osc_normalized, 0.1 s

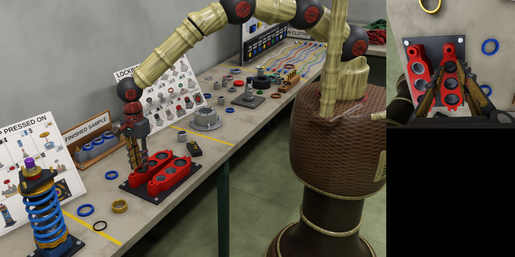R 357 696 72, -1 -1 -100, 97 25 -1, 31. Base. Camera -621 1229 799, 69 -54 -48, -64 -77 -5

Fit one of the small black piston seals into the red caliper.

[-0.005, -0.013, 0.027, 0.003, -0.002, 0.000, 0.28, 0.000, 0.000, 0.000]
